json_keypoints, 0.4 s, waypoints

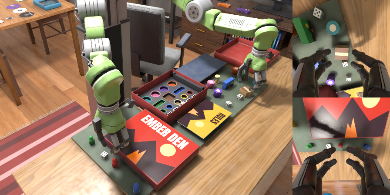R 521 -437 931, 0 0 -100, 100 -1 0, 26, tips 18 -21 146, 18 21 147, -18 21 147, -18 -21 147. L 636 250 876, 0 0 -100, 93 -37 0, 53, tips 18 34 146, 18 -34 147, -18 -34 147, -18 35 147. Base. Camera 969 -731 1546, -55 54 -63, 70 71 0
{"right": {"points": [521.2, -437.1, 1050.9, 498.5, -436.7, 930.9, 544.3, -437.2, 930.9], "thumb": [18.4, -20.9, 146.3], "index": [18.4, 20.8, 146.7], "middle": [-18.4, 21.0, 146.5], "ring": [-18.4, -20.7, 146.8]}, "left": {"points": [636.6, 249.3, 996.3, 669.9, 236.3, 876.2, 602.4, 262.9, 876.5], "thumb": [18.4, 34.4, 146.4], "index": [18.4, -34.2, 146.9], "middle": [-18.4, -34.2, 146.9], "ring": [-18.4, 34.6, 146.7]}, "base": [0.0, 0.0, 0.000]}

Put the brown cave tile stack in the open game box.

{"right": {"points": [523.3, -437.8, 1048.6, 500.5, -437.6, 928.5, 546.7, -438.0, 928.7], "thumb": [18.4, -21.1, 146.4], "index": [18.4, 21.2, 146.9], "middle": [-18.4, 21.3, 146.6], "ring": [-18.4, -21.1, 147.0]}, "left": {"points": [637.0, 246.1, 964.4, 669.9, 232.9, 844.3, 603.2, 259.8, 844.6], "index": [18.4, -34.5, 147.0], "middle": [-18.4, -34.5, 147.0], "ring": [-18.4, 34.3, 147.0]}, "base": [0.1, 0.0, 0.000]}
